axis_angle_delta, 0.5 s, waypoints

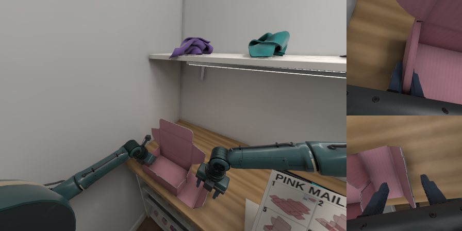R 408 -21 67, 2 8 -100, -28 -96 -8, 63. L 503 289 25, 49 -13 -86, -28 -96 -2, 9. Base. Head 19 31. Camera 112 27 591, 81 28 -51, 32 -95 0

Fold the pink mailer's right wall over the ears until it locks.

right position: 1.4 4.6 -4.9; rotation: 0.99 -0.11 0.05 1.3
left position: -0.1 0.0 -1.3; rotation: 0.77 0.64 -0.05 0.4; gripper: 0.0
base: 0.0 0.0 0.0
